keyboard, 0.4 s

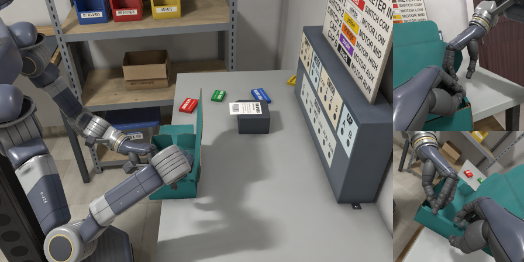R -91 717 712, 1 99 14, 0 -14 99, 24, tips 15 27 125, 21 67 126, 4 66 126, -12 66 121, -27 69 109. L -157 738 743, 39 71 -58, -87 49 2, 0, tips 15 -51 118, 22 -55 127, 4 -49 125, -12 -51 122, -27 -53 109. Base. Camera 1614, -3 61 79, 100 4 0

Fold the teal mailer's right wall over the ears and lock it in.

R> d3 f5 s1
